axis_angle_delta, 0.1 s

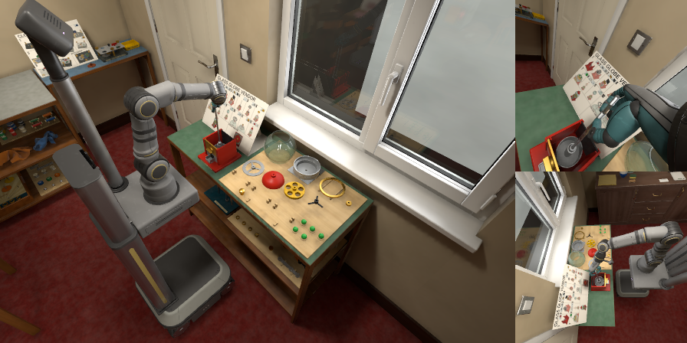R 457 118 1109, -16 27 -95, 88 48 -1, 8, tips 14 25 90, 15 54 92, 5 37 62. Base. Camera -182 -845 1920, 47 49 -74, 73 -69 0

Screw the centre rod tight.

position: 0.0 0.0 0.4; rotation: -0.03 -0.07 1.00 35.7; gripper: 0.8; thumb: 0.0 0.0 0.0; index: 0.0 0.0 0.0; middle: 0.0 0.0 0.0
